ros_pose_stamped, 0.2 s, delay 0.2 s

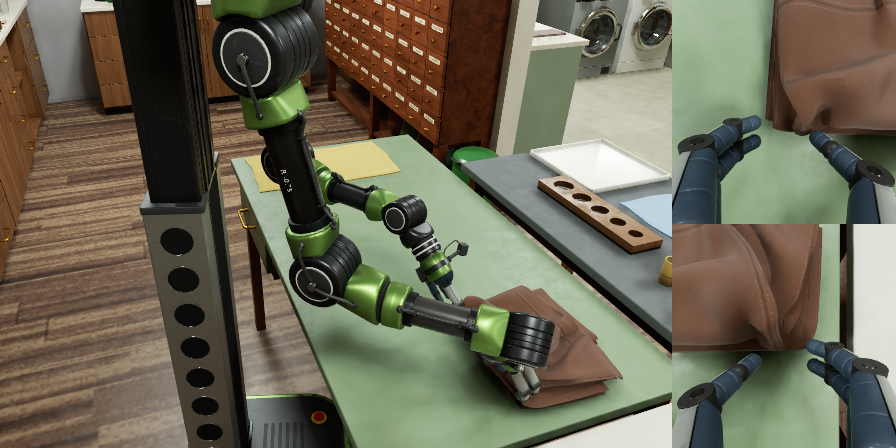R 517 -307 871, 33 20 -92, 38 -92 -7, 49, tips 0 -34 146, 12 32 147, -12 33 147. L 449 -82 871, 39 4 -92, 28 -96 8, 52, tips 0 37 145, 12 -33 147, -12 -32 146. Base. Camera 136 -1063 1687, 5 85 -52, 100 -6 0
right_pose: {position: {x: 0.5166, y: -0.3072, z: 0.8713}, orientation: {x: -0.963, y: -0.184, z: -0.185, w: 0.070}}
right_gripper: {position: 0.0495}
right_thumb: {thumb_x: 0.0000, thumb_y: -0.0340, thumb_z: 0.1458}
right_index: {index_x: 0.0115, index_y: 0.0325, index_z: 0.1469}
right_middle: {middle_x: -0.0115, middle_y: 0.0327, middle_z: 0.1466}
left_pose: {position: {x: 0.4490, y: -0.0824, z: 0.8712}, orientation: {x: 0.969, y: 0.147, z: 0.199, w: 0.011}}
left_gripper: {position: 0.0522}
left_thumb: {thumb_x: 0.0000, thumb_y: 0.0366, thumb_z: 0.1452}
left_index: {index_x: 0.0115, index_y: -0.0329, index_z: 0.1465}
left_middle: {middle_x: -0.0115, middle_y: -0.0324, middle_z: 0.1465}
base: {forward: 0.0000, left: 0.0000, turn_left: 0.000}

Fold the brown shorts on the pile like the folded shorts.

right_pose: {position: {x: 0.4945, y: -0.3168, z: 0.9283}, orientation: {x: -0.944, y: -0.184, z: -0.263, w: 0.081}}
right_gripper: {position: 0.0501}
right_thumb: {thumb_x: 0.0000, thumb_y: -0.0343, thumb_z: 0.1459}
right_index: {index_x: 0.0115, index_y: 0.0320, index_z: 0.1470}
right_middle: {middle_x: -0.0115, middle_y: 0.0328, middle_z: 0.1466}
left_pose: {position: {x: 0.4247, y: -0.0850, z: 0.9281}, orientation: {x: 0.950, y: 0.142, z: 0.278, w: -0.004}}
left_gripper: {position: 0.0498}
left_thumb: {thumb_x: 0.0000, thumb_y: 0.0346, thumb_z: 0.1452}
left_index: {index_x: 0.0115, index_y: -0.0332, index_z: 0.1465}
left_middle: {middle_x: -0.0115, middle_y: -0.0327, middle_z: 0.1465}
base: {forward: -0.0001, left: 0.0002, turn_left: 0.000}
